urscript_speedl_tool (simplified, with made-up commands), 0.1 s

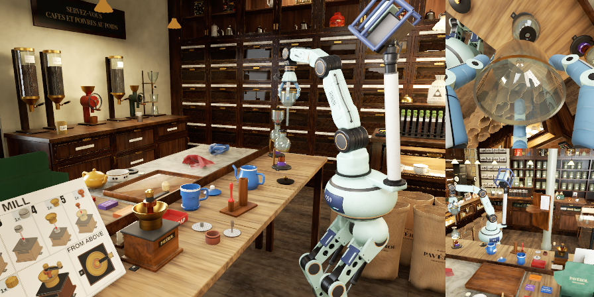R 395 93 1963, -1 100 0, 28 0 96, 84, tips 0 -52 146, 44 25 147, -42 24 146. Base. Camera 536, 0 20 98, 100 0 0

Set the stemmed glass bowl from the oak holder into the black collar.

speedl(in_tool([0.000, 0.000, 0.000, 0.00, 0.00, 0.00]), a=5)
rq_move(130)
set_thumb([0.000, 0.000, 0.000])
set_index([0.000, 0.000, 0.000])
set_middle([0.000, 0.000, 0.000])
set_base([0.000, 0.000, 0.00])
